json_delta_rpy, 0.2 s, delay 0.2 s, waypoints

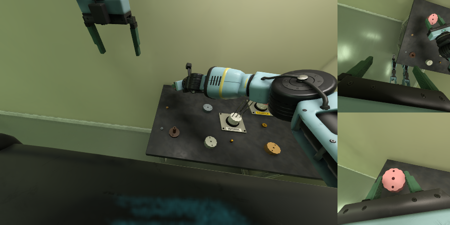R 694 25 116, 68 39 -61, 50 -87 0, 56. L 484 217 395, 0 0 -100, 0 -100 0, 110. Base. Camera 126 10 555, 61 8 -79, 13 -99 0

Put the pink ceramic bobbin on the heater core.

{"right": {"position": {"x": -2.8, "y": -2.4, "z": 107.8}, "rotation": {"roll": -0.1, "pitch": 0.5, "yaw": 0.0}, "grip": 0.42}, "left": {"position": {"x": 0.0, "y": 0.2, "z": -0.2}}, "base": {"forward": 0.0, "left": -0.2, "turn_left": 0.0}}
